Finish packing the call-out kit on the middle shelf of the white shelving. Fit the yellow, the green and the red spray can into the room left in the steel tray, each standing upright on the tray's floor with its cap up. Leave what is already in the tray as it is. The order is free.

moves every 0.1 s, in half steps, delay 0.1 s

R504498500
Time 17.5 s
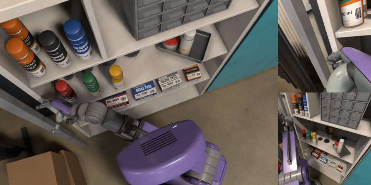C574 R406779305429555455444496583093t515490622i521603619m504605623r487605619l472601598e479768297

R504500500
R502508500e496512502
R502518502e496520500
R502530502e498532502
R504538502e498542500
R504548500e498552500
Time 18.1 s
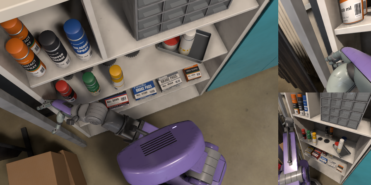C574 R406784305429555455444496583093t515490622i521603619m504605623r487605619l472602598e479774297

R504554500e500556500
R502556500e498558500
R502554500e498556500
R502548500e498550500
R504546502e498548500
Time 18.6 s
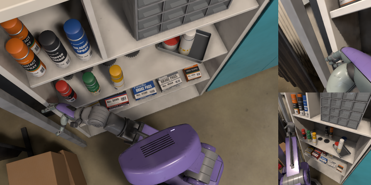C574 R406798305429555455444496583093t515490622i521603619m504605623r487605619l472602598e479787297

R504540502e498544502
R502542502e498544500
R502544500e498548500
R502548500e498550500
R504548500e500552500
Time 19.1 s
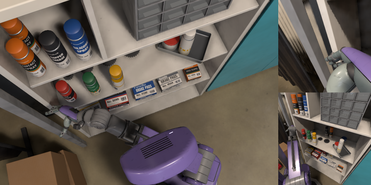C574 R406810305429555455444496583093t515490622i521603619m504605623r487605619l472602598e479799297

R504546500e498550500
R502548500e498550500
R502548500e498550500
R502548502e498550502
R504546502e498550502
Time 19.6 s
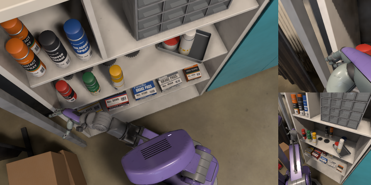C574 R406823305429555455444496583093t515490622i521603619m504605623r487605619l472602598e479812297

R504546502e498550500
R502546500e498550500
R502544500e498546500
R502534500e498538500
R502522500
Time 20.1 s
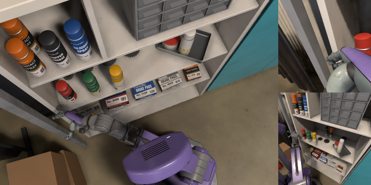C574 R406834305429555455444496583093t515490622i521603619m504605623r487605619l472602598e479823297

R502512500e498514500
hold
hold
hold
R510492507500506500500t500501500i500499501m500498500r500498500l500499501
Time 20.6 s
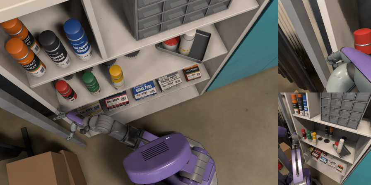C574 R406837305429555455444496583093t515490622i521603619m504605623r487605619l472602598e479825297

R519486513500514502500i500499500m500499500r500496500l500498501
R527480520500524502500t500512502i500494502m500497501
R534476526498532500500t500501500i500499500m500499500r500499500
R540472532498536500500t500503501i500498501m500499500r500499500
R542468534498538502500t501515501i500493502m500495500
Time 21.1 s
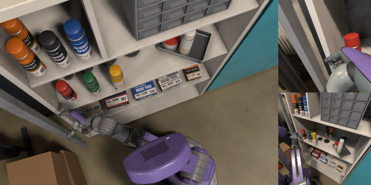C574 R411833310422554468460496592090t515496623i521600620m504603623r488602620l472599599e484821293

R544470534500538502500t500498499i499500500m500500499l500501499
R544468534500540502500t500501500i500499500m500499500l500499500
R546470535498540504500t500491498i500504499r500501500l500499501
R546470535498540504500l500499501
R546472535500540504500
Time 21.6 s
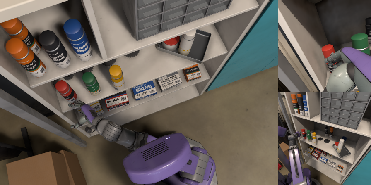C574 R420826318415552492489497599087t515498623i521598621m504601623r488601620l472599599e488818289

R548474535500540504500
R550478537500540504500t500499500
R550480539498540504500
R550484539500540506500
R550490539500540506500
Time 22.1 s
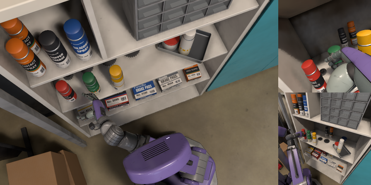C574 R434819330416549523526498597091t515494622i521600620m504601623r488602620l472599600e490813285

R546502537500540506500
R540514540500540506500
R532530540502540506500
R524542541502540506500
R516556541502538506500
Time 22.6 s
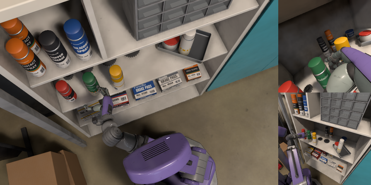C574 R444823340426544551556500583091t515494622i521600620m504601623r488602620l472599600e486819286

R510566539502538504500
R506564536500534502500
R504552528500526500500
R503530516500514498500
hold
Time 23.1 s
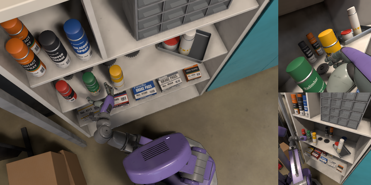C574 R446837350442542570577500564091t515494622i521600620m504601623r488602620l472599600e477830289

hold
hold
hold
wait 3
R495502512t500503500i500497501m500497500r500497500l500498501
R483506525t500505500i500496501m500496500r500496500l500496502
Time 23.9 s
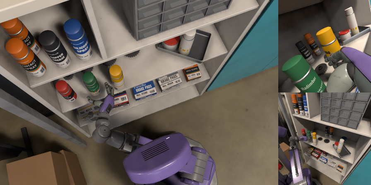C574 R446837350442542570577500564091t515494622i521600620m504601623r488602620l472599600e476830290

R476510535i500496501m500496500r500496500
R472510538t500505500i500496501m500496500r500496500
R472508540t500505500i500498501m500496500r500496500l500497501
R472506536498500502500m500496500r500496500l500497501
R478504531t500504500i500497501m500496500r500496500
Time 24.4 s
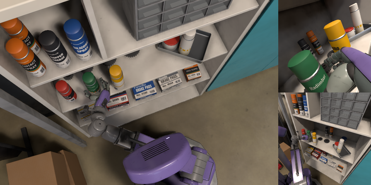C574 R439840359442542570577500564078t515501622i521594622m504595623r488595620l472594602e469832298

R483502525t500504500i500496501m500496500r500496500l500501500
R491500515i500495501m500496500r500496500
Rt500503500i500495501m500495500r500496500l500501500
Rt500503500i500495501m500495500r500496500l500498501
Ri500495500m500495500r500496500l500496501
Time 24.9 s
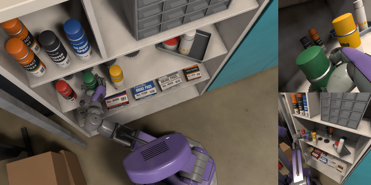C574 R435841363442542570577501564068t515506622i521589623m504589623r488590620l472594602e466832301

Rt500502500i500501500m500495500r500496500l500496502
Rt500502500m500495500r500496500
Rt499503500m500495500r500496500l500501500
Rm500500499r500496500l500498501
Rt500503500m500501500r500496500l501496501
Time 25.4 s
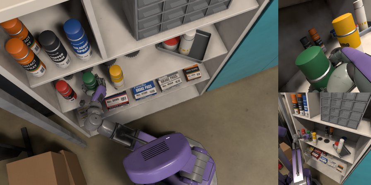C574 R435841363442542570577501564061t515510622i521589623m504583623r488583620l472590604e466832301

Rt500505499i500496500m500497499l501494502
Rt501520497i500489501m500492499l500493502
Rt502533492i499481500m500488498r500495499
Rt503535490i499482500m500487498r500494499
Rt503536490i499482500m500486498
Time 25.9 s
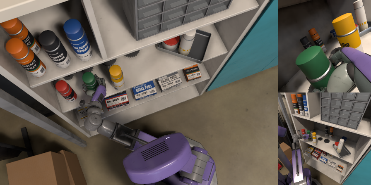C574 R435841363442542570577501564055t515513622i521584623m504583623r488583620l472582606e466832301

Rt503536489i500483499r500493500l500498500
R506488496
R510470491t502537488
R523450479
R544436459
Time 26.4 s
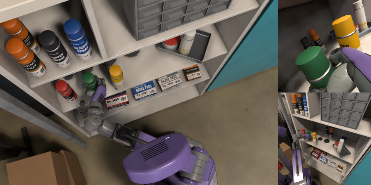C574 R436837362442543570577501564054t516513622i520582623m504582623r487582620l472580606e468828299

R563434444500502500500
R577438439502506500500
R587444443502510500500
R595448452500514500500
R602450468500520500500
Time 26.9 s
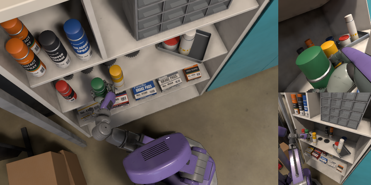C574 R451824350445542572579500561054t516513623i520582623m504582623r487582620l472580606e479819289

R607454486500526500500
R608458504500530500500
R609460518500532500500
R610464528500534500500
R608468538502534500500
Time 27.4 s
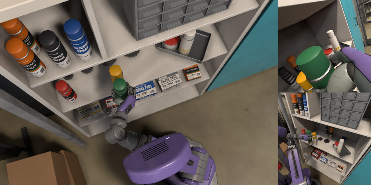C574 R478813347460543581590501543054t516513623i520582623m504582623r487582620l472580606e492811286

R607472544502532500500t501536488m501486497r501494499
R605476550500532500500
R605478554500530500500
R603480556502528500500
R604482558502524498500
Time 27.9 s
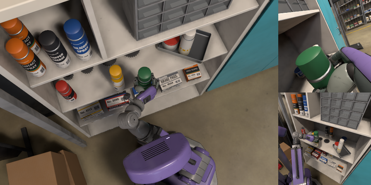C574 R507807359485543589599501517054t515513622i520582623m504582623r487582619l472580606e505805301

R604484560500522498500
R604486560500518500500
R602486560502516500500
R604488562502512500500
R602490564500510500500
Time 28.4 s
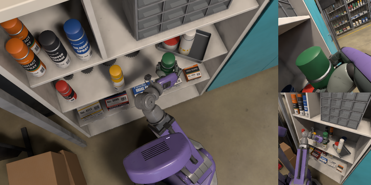C574 R530804373497543590600501503054t515513622i520582623m504582623r487582619l472580606e516803313

R602492562
R604494562
R606498562502498498500
R606504564502492498500
R604512564502486500500
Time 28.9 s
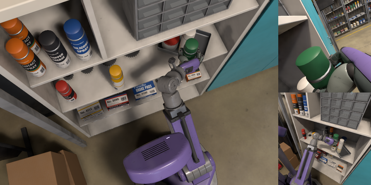C574 R555803389500543590600501500054t515513622i521582623m504582623r487582619l472580606e535802326

R602520562500480500500
R600530562500474500500
R596540561502468500500
R589546557502462500500
R581548549502460500500
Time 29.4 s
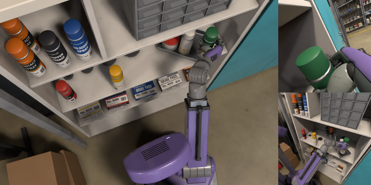C574 R581811407479543588597501523054t514513622i521582623m504582623r487582619l472580606e568810337

R569550544500462500500
R560550539500462500500
R552546533502466500500
R542536526502472500500
R529524516500482500500
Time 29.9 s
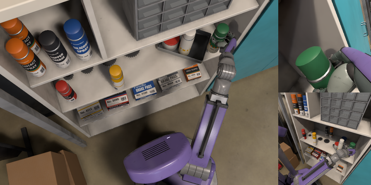C574 R594823417453543577586501552054t514513622i521582623m504582623r487582619l472580606e588818342

R516512505500492500500
hold
hold
hold
hold
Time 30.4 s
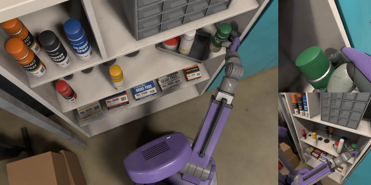C574 R597827419447542573581500558054t514513622i521582623m504582623r487582619l472580606e595821344

hold
R500496498
R500496496
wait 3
R486496507500492500500
R471496520500484500500
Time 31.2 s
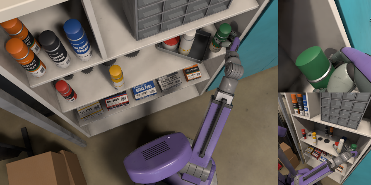C574 R596826419446542572580500560054t514513622i521582623m504582623r487582619l472580606e594821345

R454496531500476500500t503536488i500485499
R446494537500472502500
R440494542500468502500
R438494542500468500500
R438494542498468500500
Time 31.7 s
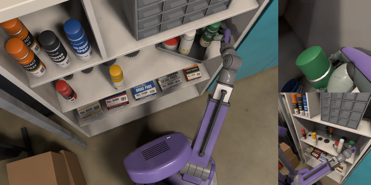C574 R583826428431542559566501576054t515514622i521582623m504583623r487582619l472580606e594820354

R438494542498468500500
R436494544500468502500
R438494542500468502500
R438500542500468500500
R442508539500468500500
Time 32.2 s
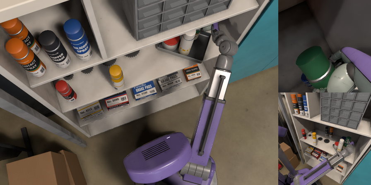C574 R566826438418543537542502591054t515514622i521582623m504583623r487582619l472580606e592818370

R452518533500474500500
R463528524500482502500
R479534513
R490540505500496500500
R496534498
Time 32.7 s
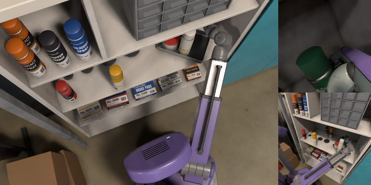C574 R556833445412542523527503596054t515514622i521582623m504583623r487582619l472580606e589823383

R500528498
R502518498
R502512498
R502506496
hold
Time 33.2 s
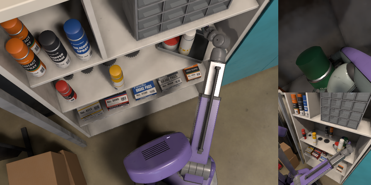C574 R556840445412542523526503596054t515514622i521582623m504583623r488582619l472580606e589829383

hold
hold
R502496498
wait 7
Rt502526493i500489500m500490498r500495500
Rt500508499i500497500m500497500r500499500
Rt500499500i500501500m500501500r500501500
Rl500501500
Rt500499500i500501500m500501500r500501500l500502500
R502498498i500501500m500501500r500501500l500502500
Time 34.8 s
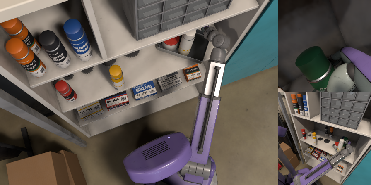C574 R556840445412543523526503596058t515511623i521584623m504584623r488584619l472580606e589829383

Rt500498500i500503500m500503500r500504500l500504499
Rt500493499i500507499m500506500r500507500l501506498
Rt500491499i500508499m500507500r500508500l500507498
Rt500494499i500505499m500505500r500504500l500507498
Rt500499500i500501500m500502500l500506498
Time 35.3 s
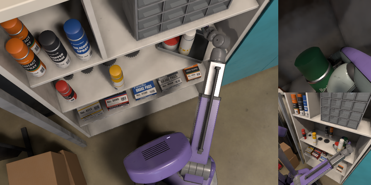C574 R556840445412543523526503596073t515503622i521592622m504590623r487591619l472588605e589829383

hold
Rl500501499
Ri500499500
hold
hold
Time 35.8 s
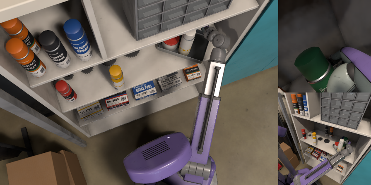C574 R556840445412543523526503596073t515504622i521591622m504591623r487591619l472591603e589829383

hold
R522494493t500499500i500502500m500501500r500502500l500501500
R541492486t500496500i500505499m500505500r500505500l500504499
R561486480t500492500i500508498m500508500r500507500l500506498
R571480474500502500500t500491500i500507498m500508500r500509500l500506497
R574462464502506500500t500494500r500505500
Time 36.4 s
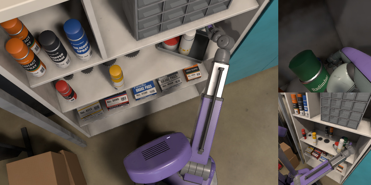C574 R563838443413543523526503596080t515500622i521595621m504596623r487596619l472595602e595828381

R571444452502510500500r500503500
R561428442500514500500
R548418435500514500500
R524410432500512500500
R500408432502510500500
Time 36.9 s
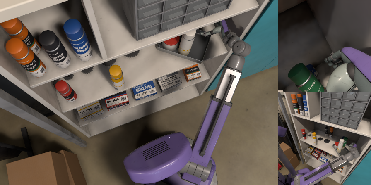C574 R580822430415543532536502593091t515494622i521600620m504600623r487601619l472599600e605813365

R468412438
R441422443500500502500
R419434449500494502500
R407444453500492502500
R399456460502492500500
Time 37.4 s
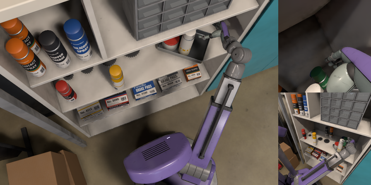C574 R567803416416543534538502592091t515494622i521600620m504600623r487601619l472599600e592799353

R396464462502492500500
R394472462500492502500
R394476462500492502500
R392482462
R390484462502494500500
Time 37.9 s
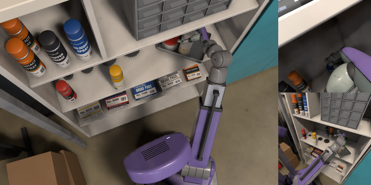C574 R543796408414542530533502594091t515494622i521600620m504600623r487601619l472599600e576795347

R392488462502494500500
R392492462500494500500
R394494462500496502500
R392496460500496502500
R393496458
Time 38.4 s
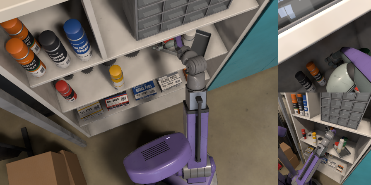C574 R514794398414543527530501595091t515494622i521600620m504600623r487601619l472599600e554793340

R393498458
R393498458
R393500458
R391500456
R393502456
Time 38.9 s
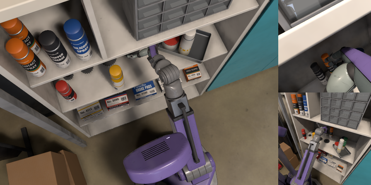C574 R484794387413542526529501596091t515494622i521600620m504600623r487601619l472599600e527793331

R393504452500500500500
R395506452
R397512450502502500500
R397518450502504500500
R401524448500504502500
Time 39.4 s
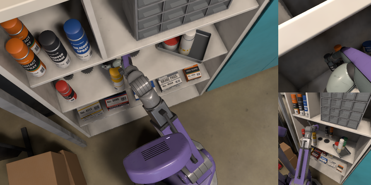C574 R456796376414543528531500595091t515494622i521600620m504600623r487601619l472599600e503795321

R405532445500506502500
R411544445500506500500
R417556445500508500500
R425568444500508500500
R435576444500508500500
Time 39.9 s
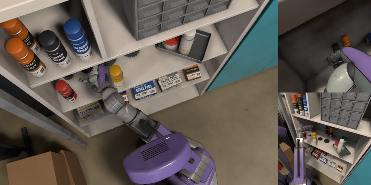C574 R433807362416542534537500593091t515494622i521600620m504601623r487601619l472599600e482806308

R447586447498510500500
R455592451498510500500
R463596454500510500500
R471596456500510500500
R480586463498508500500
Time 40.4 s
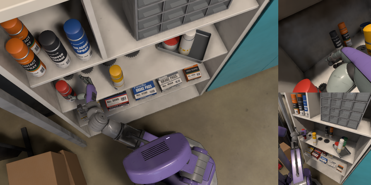C574 R420830350419542541545499589091t515494622i521600620m504600623r487601619l472599600e470826295

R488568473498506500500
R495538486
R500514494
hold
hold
